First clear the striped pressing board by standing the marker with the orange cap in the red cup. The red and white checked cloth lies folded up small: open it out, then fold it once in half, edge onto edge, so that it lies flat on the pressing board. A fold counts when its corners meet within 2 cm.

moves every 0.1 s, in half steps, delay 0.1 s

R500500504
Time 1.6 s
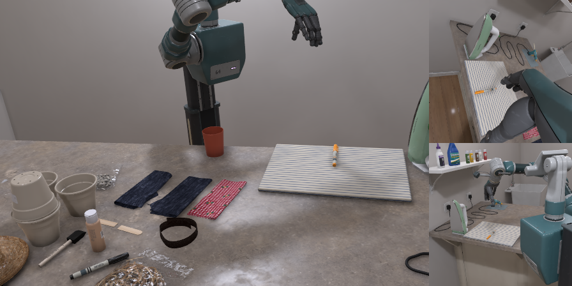C525 R568580607501600500550499413096t515488623i521606624m504606625r487607622l472604602e480544593

R502506499500498500500t500506501i500494501m500494500r500494500l500496502
R503514489500496500500t500511501i500489501m500488500r500488500l500491504
R503532475500492500500t500511501i500488501m500488500r500488500
R504550457500486500500t500512500i500488500m500488500r500488500l500496502
R507562446500484500500t500512500i500489500m500488500r500488500l501494503
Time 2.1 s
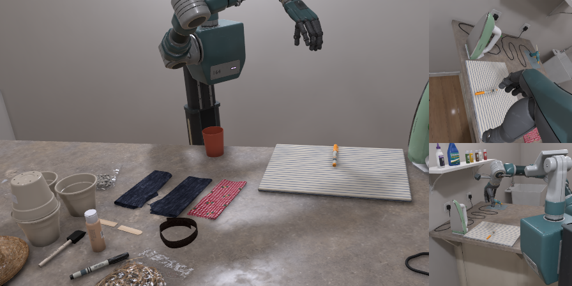C525 R568585603501600500554500416079t515500624i521593626m504594625r488594622l472596606e479546591

R508568441500482500500t500512500i500490500m500488500r500488500l501489503
R508568444500482500500t500512500i500489500m500488500r500488500l500485502
R508568444500482500500t500511500i500489500m500488500r500488500l500487500
R508568444500482500500t500509500i500495500m500495500r500495500l500490500
R508568441497482499500t500502500i500495500m500495500r500496500l500495500
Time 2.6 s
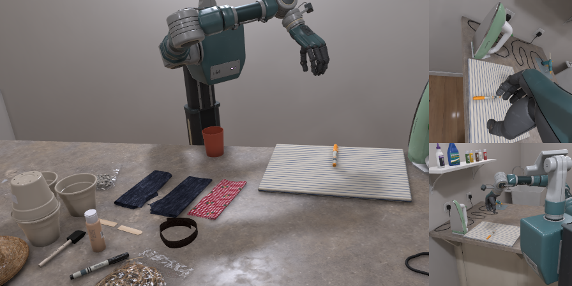C525 R571604586500600501568500426040t515519624i521575626m504574625r488574622l473577609e473562581

R508568441497482499500t500502500l500497500
R507568439500482500500t500503499i500496499m500498499
R507570439500480500500t501515497i500492498m500496499
R507570439499482498500t500503500i500498500m500499500
R508568444499482498500t501508499i500496500m500497500
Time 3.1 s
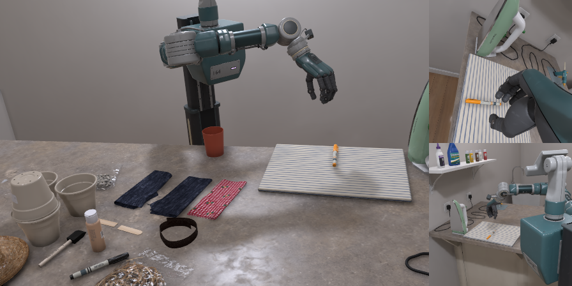C525 R573621570500600500579500439024t516529623i521567624m504570625r488572622l472574609e470575576

R508568444500482500500t499493502i500504501m500502501
R510566443500482500500
R508566441500482500500t499494501
R508566444499482498500t500498500
R508566444499482498500
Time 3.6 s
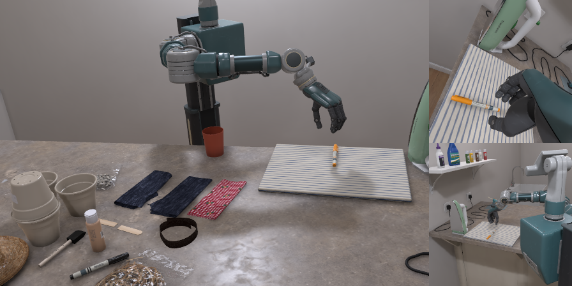C525 R575637555499600500587501451033t515523625i521571625m504571626r488572622l472574609e470585575

R507554454499486498500
R505536469498490501500
R503518486
hold
R499500503499500498500
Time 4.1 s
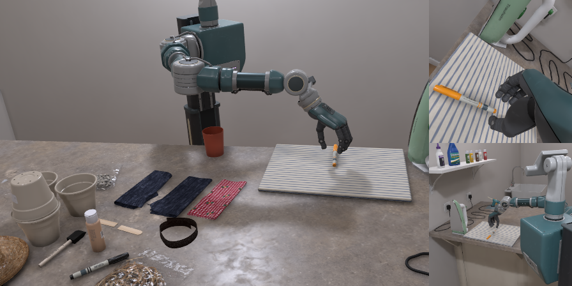C525 R576648546499600500591501459034t515523625i521571625m504571626r488572622l472574609e473594575

R499498503
hold
R502502503
R503510505
R504522507
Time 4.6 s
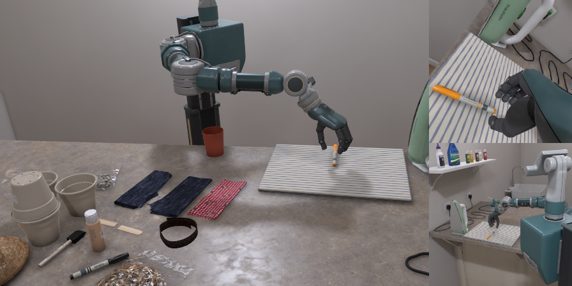C525 R576649546500600500591500459034t515523625i521571625m504571626r488572622l472574609e473594575

R507534507
R508536509
R507532507
R503522505
R500518504
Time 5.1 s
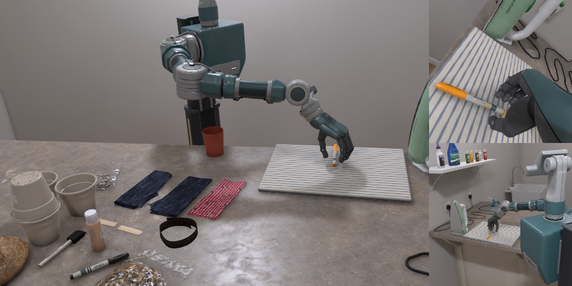C525 R577657547500600500591500459034t515523625i521571625m504571626r488572622l472574609e475598576

R500514504
R500510504
hold
R499500503
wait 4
R500500504i500501500
Rm500500499
hold
R500500504
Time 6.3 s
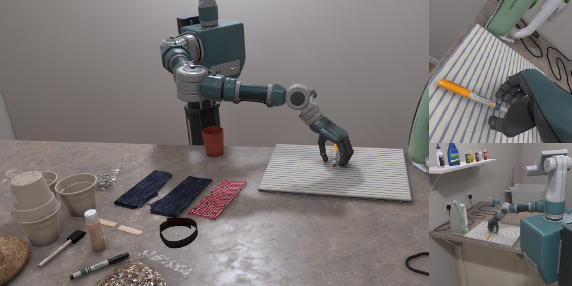C525 R577659547500600500591500459034t515523625i521572625m504571625r488572622l472574609e475599576

hold
Rt500501500m500501501r500499500l500499500
Rt500505500i500495500m500496501r500495500l500495500
Rr500495500l500495500
Rt500505500i500495500m500495500r500495500l500495500
Rt500505500i500495500m500494500r500495500l500495500
Rt500505500i500495500m500494500r500495500l500495500
Rt500505500i500494500m500494500r500495500l500495500
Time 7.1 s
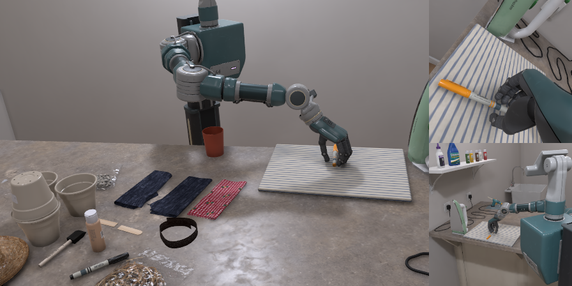C525 R577659548500600500591500459023t515528625i521566626m504566626r488565622l472567609e475599576

Rt500505500i500494500m500494500r500494500l500495500
Rt500506500i500494500m500494500r500495500l500495500
Rt500506500i500494500m500494500r500494500l500495500
Rt500502499i500494499m500499499r500494500l500495500
Ri500493500r500497500l500495500
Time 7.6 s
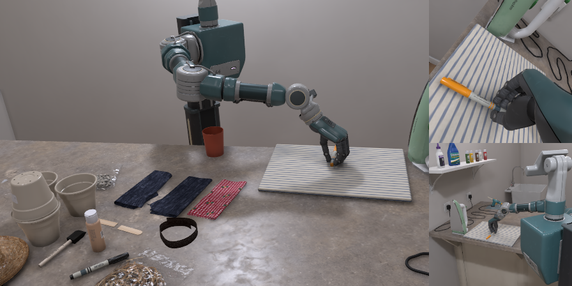C525 R577658548500600500591500459009t515533626i521557626m504557626r488557622l472559609e475599576

Rt501509498i500498499m500497499l501494500
Rt501515496i500496498m500495499r500498499
Rt502517496
Rt501515496i499494497l500499500
Rt501514496i499493497m500495498
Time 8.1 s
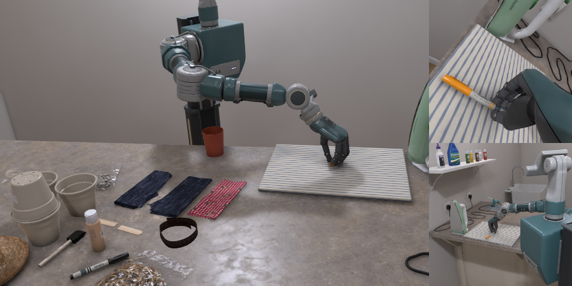C525 R577659548500600500591500459007t515534625i521556626m504556626r487555622l473552609e475599576

R499496503
R499488503
R499478503
R500470504
R500470504
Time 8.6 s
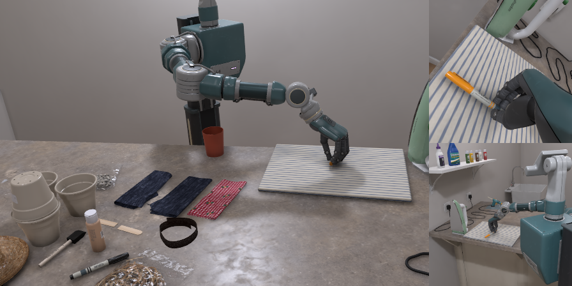C525 R577656547500600500591500459006t515535625i521556626m503556626r487554622l472551609e474597575

R502472503
R501480502
hold
Rt500513496r500499499
hold
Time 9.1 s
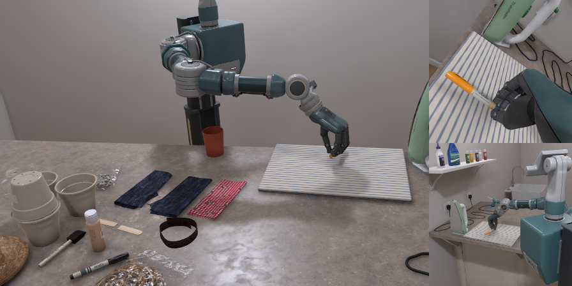C525 R577651548500600500591500459006t515535625i521556626m503556626r487553621l472551609e474596575

hold
R500496504e503494501
R500486504e503484501
R502472503e504472502
R501460502e504462502
R499450503e503454501
R499442503e503450501
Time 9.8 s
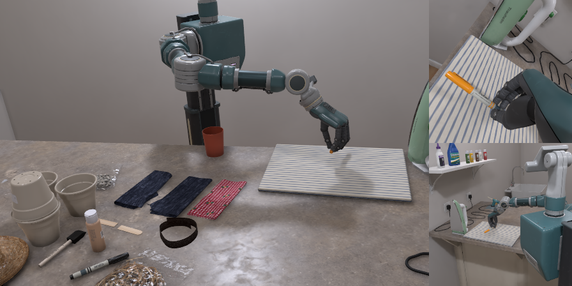C525 R577645548500600500591500459006t515535625i521556626m503556626r487553621l472551609e474587575

R499438503e503448501
R502442503t499513496m501495498e504450502
R500450504e503454501
R500450504e503454501
R499452503e503456501
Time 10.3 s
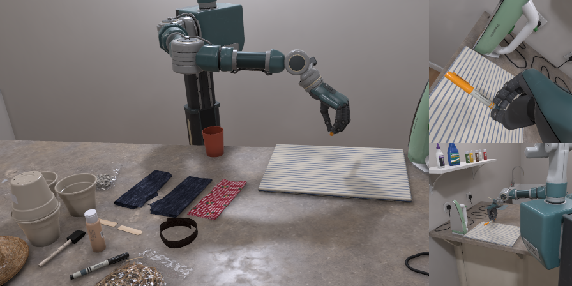C525 R577632548500600500591500459006t515535625i521556626m504556626r487553621l472551609e474576575

R501452502e504454502
R502450503e504452502
R502450503e504454502
R500450504e503454501
R500454504e501456502
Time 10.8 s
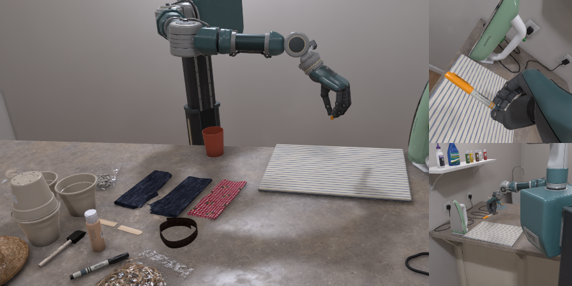C525 R577619548500600500591500459006t515535625i521556626m504556626r487553621l472551609e474564575

R500460504e504458502
R500474504
R499488503e503488501
hold
hold
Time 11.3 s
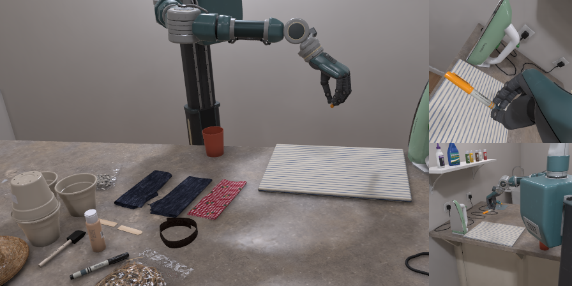C525 R577612548500600500591500459006t515535625i521556626m504556626r487553621l472551609e474555575

hold
Rt499512496m500494497
hold
R489498509498504504500
R477498516495508508500
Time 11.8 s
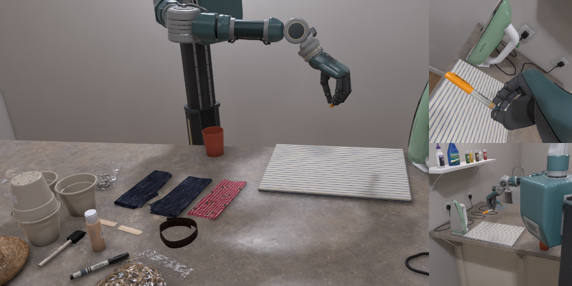C525 R577612548499600499591500458006t515534625i521556626m504556625r487553621l472551609e474554575

R457498526492514514500
R439498535489520521500
R428498539487524524500
R426498540488526526500
R430500538488526526500
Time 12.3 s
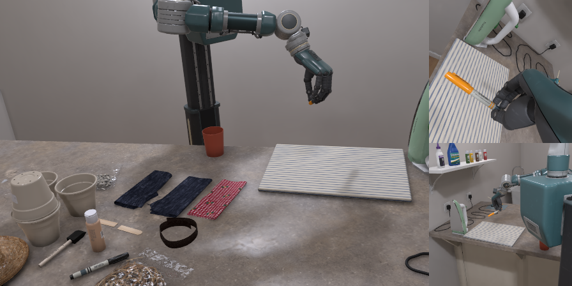C525 R563611554484598492583509445006t515534625i521556626m504556625r487553621l472551609e468548574

R431500537488526526500
R430500538488524526500
R428500539488526526500
R428500539486526527500
R428500539487526529500
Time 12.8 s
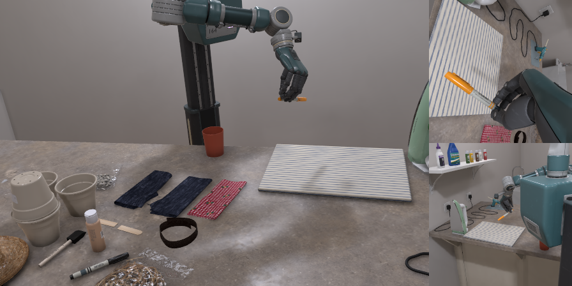C525 R541611563460591487563518424006t515534625i521556626m504556625r487553621l472551609e466541575

R426500540489526528500
R426500540489526528500
R425502539488526526500
R427502538486526527500e518480506
R427502538486526527500e528466511
